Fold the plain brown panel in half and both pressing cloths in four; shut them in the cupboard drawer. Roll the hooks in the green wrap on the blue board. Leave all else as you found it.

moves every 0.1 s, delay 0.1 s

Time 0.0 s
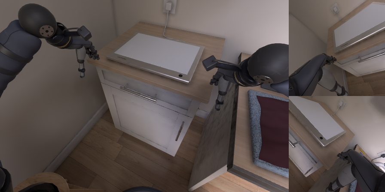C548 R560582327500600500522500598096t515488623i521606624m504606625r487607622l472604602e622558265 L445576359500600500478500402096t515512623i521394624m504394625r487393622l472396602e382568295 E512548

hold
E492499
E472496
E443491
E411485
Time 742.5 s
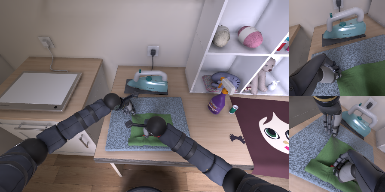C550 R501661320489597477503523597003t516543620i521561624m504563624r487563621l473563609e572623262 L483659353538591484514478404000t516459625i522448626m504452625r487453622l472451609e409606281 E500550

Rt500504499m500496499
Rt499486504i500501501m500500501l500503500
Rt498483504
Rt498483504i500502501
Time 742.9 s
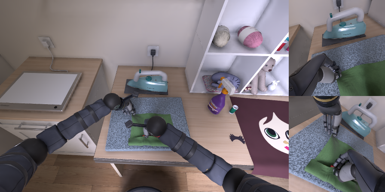C550 R501661320489597477503523597004t516542622i521561624m504562625r487562621l473562609e572623262 L483659353538591484514478404000t516459625i522448626m504452625r487453622l472451609e409606281 E500550

Rt499489502
hold
Rt500499501i500499500
Rt500501500i500499500
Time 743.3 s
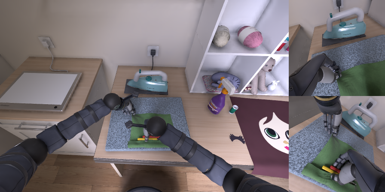C550 R501662320489597477503524597023t514524625i521562625m504562626r487562621l473565609e572623262 L483659353538591484514478404000t516459625i522448626m504452625r487453622l472451609e409606281 E500550

Rt500501500i500502500m500502500r500503501l500502500
Rt500501499
R500500499t500502499r500502500
R500500498501500500500t500500499i500503500m500503500r500503500l500503500
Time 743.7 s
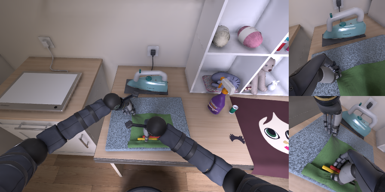C550 R501662320489597477503524597023t515525625i521564625m504564626r487564622l473566609e572623262 L483659354538591484514478404000t516459625i522448626m504452625r487453622l472451609e409606281 E500550

hold
R500501500501500500500t501500500
R500501503t500501500
R500500504
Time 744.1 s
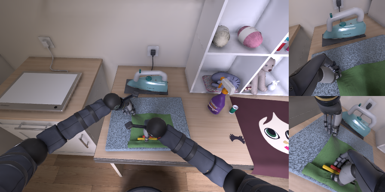C550 R501662320489597478503522597026t515525625i521566625m504567626r487567622l473569609e572623261 L483659354538591484514478404000t516459625i522448626m504452625r487453622l472451609e409606281 E500550

R500500504t500502500
R500500504
R500500505t500502500
R500500505t500502499
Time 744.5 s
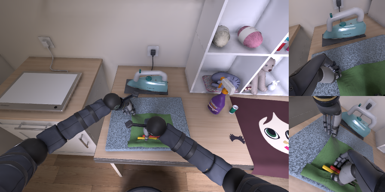C550 R501662321489597478503522597026t515526625i521566625m504567626r487567622l473569609e572623262 L483659354538591484514478404000t516459625i522448626m504452625r487453622l472451609e409606281 E500550

R500500504t500502499
R500501504
R500500504
R500500504e501498505
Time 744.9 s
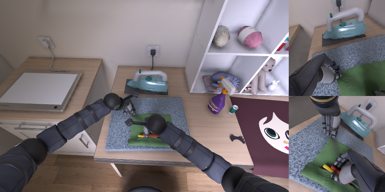C550 R501662323489597478503522597024t515527624i521566625m504567626r487567622l473569609e571622263 L483659354538591484514478404000t516459625i522448626m504452625r487453622l472451609e409606281 E500550

R500500504
R500500504
hold
Rt500501500
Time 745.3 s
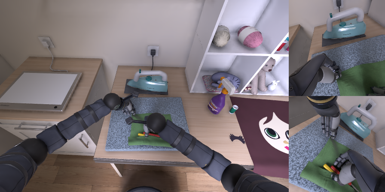C550 R501662325489597478503522597024t515527624i521566625m504567626r487567622l473569609e571621265 L483659353538591484514478404000t516459625i522448626m504452625r487453622l472451609e409606281 E500550

hold
hold
R500500500499500500500
R500499500498500500500t500500501
R500497500497500500500
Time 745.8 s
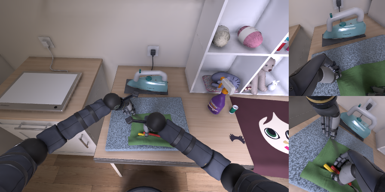C550 R501662325489597477503523597024t515527624i521566625m504567626r487567622l473569609e571621265 L483659354538591484514478404000t516459625i522448626m504452625r487453622l472451609e409606281 E500550

R500497500497500500500t500498500i500502500m500502500r500502500l499502500
R500498499498501500500t500496500i500504500m500504500r500504500l499504500
R500499498500501500500t500499500i500501500m500501500r500501500l500501500
R500500496502501500500t500494500i500505500m500505500r500505500l500505500
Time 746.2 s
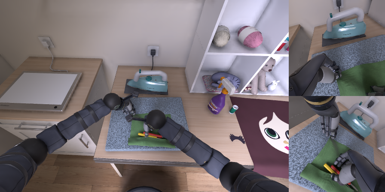C550 R501661325489596474504527596029t515525625i521569625m504569626r487570622l472572609e571621266 L483659353538591484514478404000t516459625i522448626m504452625r487453622l472451609e409606281 E500550

R500500495503501500500t500499500i500501500m500501500r500501500l500501500
R500500496503501500500t500492500i500507500m500507500r500507500l500507500
R500500496503501500500t500499500i500501500m500501500r501500500l500501500
R500500496503501500500t500492500i500508500m500508500r500508500l500508500
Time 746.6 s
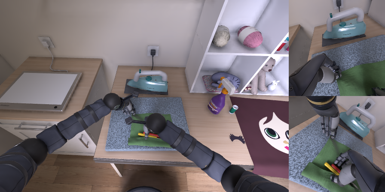C550 R501661323488597478505523597038t515520625i521574626m504574626r487574622l472577610e571622264 L483659354538591484514478404000t516459625i522448626m504452625r487453622l472451609e409606281 E500550

R500500496t500500499i499500500m500500499r500500499l500500499
R500500496502501500500t500492500i500508500m500508500r500508500l500508500
R500501496503501499500t500493500i500507500m500507500r500507500l500505500
R500501497
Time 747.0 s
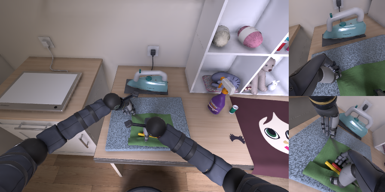C550 R501661321488598483507518598053t515513625i521581626m504581626r488582622l472584610e572623262 L483659353538591484514478404000t516459625i522448626m504452625r487453622l472451609e409606281 E500550

Rl500502500
hold
hold
R500500500502500500500
R500501499504499500500t501502500m500499500r500499500l500499500
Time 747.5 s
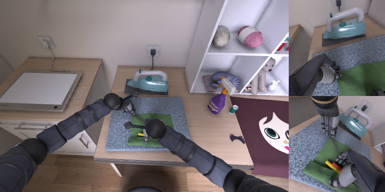C550 R501661321489598483507518598058t514510625i521584626m504584625r487584622l472586610e572623261 L483659353538591484514478404000t516459625i522448626m504452625r487453622l472451609e409606281 E500550

R500501498505499500500t501500500i500499500
R500501498505499500500t500502500i500497500m500497500r500497500l500498500
R500501499503499500500t500504500i500498500m500499500r500495500l500495500
R500501499500499500500t500503500i500497500m500497500r500497500l500498500
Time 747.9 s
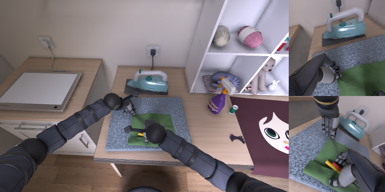C550 R501661321489599490506511599056t515511625i521582626m504582625r487582622l472584610e573623259 L483659354538591484514478404000t516459625i522448626m504452625r487453622l472451609e409606281 E500550

R500501500499499500500t500503500i500499500m500499500r500495500l500495500
R500501500499499500500t500505500i500497500m500498500r500496500
Rt500506500m500498500r500496500l500496500
R500501500499499500500
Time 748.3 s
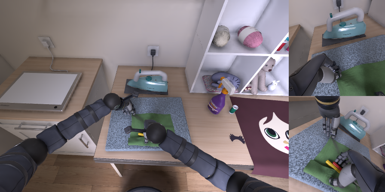C550 R501661320489599488504512599051t515513625i521579626m504580625r487577622l473579610e574623259 L483659354538591484514478404000t516459625i522448626m504452625r487453622l472451609e409606281 E500550

R500501500t500506499i500497499m500497499r500498500l500498500
R500501499499500500500r500497500l500497500
R500501499499500500500t500505499i500497500m500497500r500497500
R500501499499499500500l500497500
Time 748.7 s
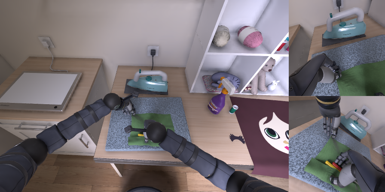C550 R501661320489599487504514599043t516518624i521576625m504577625r488573622l473576610e574623260 L483659354538591484514478404000t516459625i522448626m504452625r487453622l472451609e409606281 E500550

R500500499499499500500t500504500i500498500m500498500r500498500
R500500499499500500500i500498500m500498500r500498500l500498500
R500500499499500500500t500504500i500497500m500498500r500498500l500498500
R500500499499500500500m500498500r500498500
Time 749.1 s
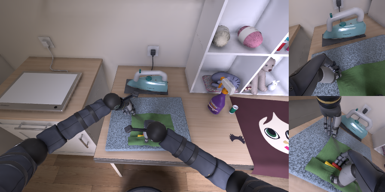C550 R501661320489598485503515599039t516520624i521575625m504575625r488571622l473573610e574623260 L483659354538591484514478404000t516459625i522448626m504452625r487453622l472451609e409606281 E500550

R500500499499500500500t500504500i500497500m500498500l500498500
R500500499498499500500m500498500
R500501499t500504500i500497500m500498500l500498500
R500501499499500500500t500504500i500497500m500498500r500499500l500497500
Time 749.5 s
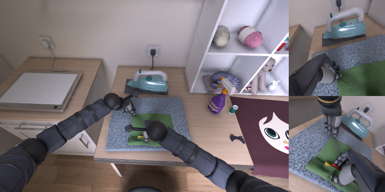C550 R501661319489598483502518598033t516523624i521572625m504572625r488570622l473571610e574623260 L483659354538591484514478404000t516459625i522448626m504452625r487453622l472451609e409606281 E500550

Ri500496500m500498500
Rt500504499m500497500r500499500l500497500
Rt499504499i500497499m500497500r500499500
Ri500497499l500498500
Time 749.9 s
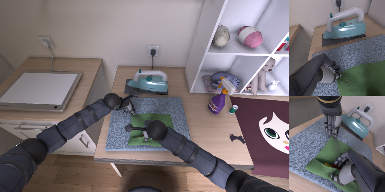C550 R501661319489598482502518598028t516526624i521569625m504570625r488569622l473568610e574623261 L483659354538591484514478404000t516459625i522448626m504452625r487453622l472451609e409606281 E500550

Rt500503500r500499500
hold
Rm500498500r500499500l500499499
Ri500497500
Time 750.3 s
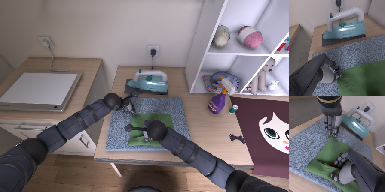C550 R501661319489598482502518598026t516527624i521568625m504569625r488568622l473566610e573623261 L483659354538591484514478404000t516459625i522448626m504452625r487453622l472451609e409606281 E500550

Rt499498500i500499500m500499500r500500499l500505500
Ri500500501
Rl500504500
hold
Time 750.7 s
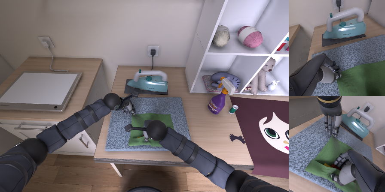C550 R501661319489598482502518598027t515526624i521568626m504568625r488568621l473570609e573623261 L483659354538591484514478404000t516459625i522448626m504452625r487453622l472451609e409606281 E500550

Rt499499501r500500501
hold
R500500500t499498501i500501500m499500500r500501500l500501500
R500498500i500501499r500501500
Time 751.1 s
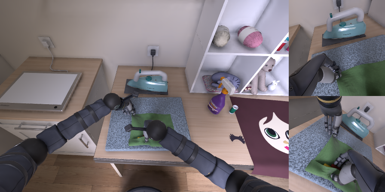C550 R501661319489598482502518598027t515526625i521568626m504568625r488568622l473571609e573623261 L483659354538591484514478404000t516459625i522448626m504452625r487453622l472451609e409606281 E500550

R500496501t499497500i500502499m500502500r500502500l500502500
R500494501t500497500r500502500
R502492502t500497499i500502500m501503499r500502500l500502500
R508488506502500501500t501499500m500502500 L500498499501500500500
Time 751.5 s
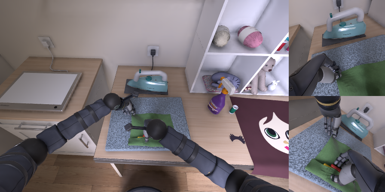C550 R501659319489598482502518598033t514522625i521570625m504570625r487571622l473572609e573623261 L483659353538591484514478404000t516459625i522448626m504452625r487453622l472451609e409606281 E500550

R514485509503501502500i500502500m500502500r500502500l500502500 L500496499502500500500
R517485510504501502500 L500496499502499500500
R518485510504501502500t500499500i500502500m500502500r500502500l500502500e518493501 L501496498502499500500e497498500
R518485510504501502500 L500496498502499501500
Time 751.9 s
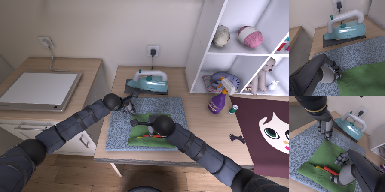C550 R507654323487598487503514599035t515521625i521572625m504572625r487573622l473574609e578621261 L483658353538591487515480403000t516459625i522448626m504452625r487453622l472451609e408606280 E500550

R518485512504501503500t500498499i500501500r500502500l500502500 L500495499503499501500
R520490519504502503500r500501500 L500494497503499500500
R522494526504502502500i500501500m500501500r500501500 L500491495504499500500
R523496529505502502500t500499500r500501500 L500490495505498501500
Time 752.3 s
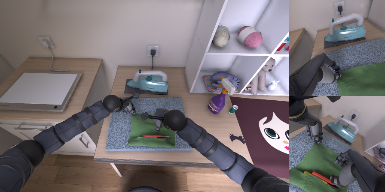C550 R516648332483598494505507600039t515520624i521574625m504574625r487574622l473577609e586618262 L483655352538592492516485402000t516459625i522448626m504452625r487453622l472451609e406606279 E500550

R523497529505503502500t500499500i500502500m500502500l500501500 L500490495505498501500
R523497530505503502500m500501500r500501500 L500490495504499501500
R521497529505502502500t500499500m500501500r500501500l500502500 L500491494504499501500
R515501526504501501500 L500492494505499501500
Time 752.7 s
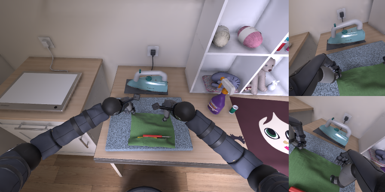C550 R524647343480598500508501600041t515519624i521575625m504575625r487575622l473577609e589616263 L483651350537593499519492402000t516459625i522448626m504452625r487453622l472451609e405607277 E500550

R510506523503501500500t500498500i500501500m500501500r500501500e501496508 L500492494505499501500
R506509522503501500500e499496509 L500492494504499501500
R506508520e498497508 L500493494504499501500
R503505512501500500500 L500496496
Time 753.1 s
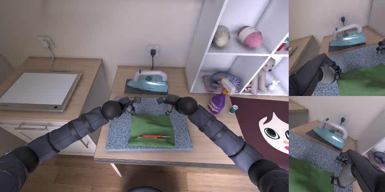C550 R529650353479598505509497600044t515517624i521576625m504576625r487576622l473579609e591614266 L483648348535593506520499402000t516459625i522448626m504452625r487453622l472451609e404608275 E500550

R501501504
hold
hold
L500499499
R499501499501497500500 L500496495501500500500
